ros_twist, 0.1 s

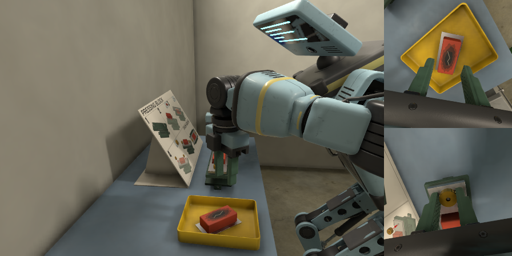R 489 61 892, 0 -1 -100, -100 -8 0, 25. L 440 378 936, 1 0 -100, -67 75 0, 42. Base. Camera 387 916 1229, 23 -93 -30, -97 -23 -3

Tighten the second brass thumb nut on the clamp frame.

right_twist: {linear: {x: 0.000, y: 0.000, z: 0.000}, angular: {x: 0.00, y: 0.00, z: 2.05}}
right_gripper: {position: 0.040}
left_twist: {linear: {x: 0.000, y: 0.000, z: 0.000}, angular: {x: 0.00, y: 0.00, z: 0.00}}
left_gripper: {position: 0.042}
cmd_vel: {linear: {x: 0.000, y: 0.000}, angular: {z: 0.00}}
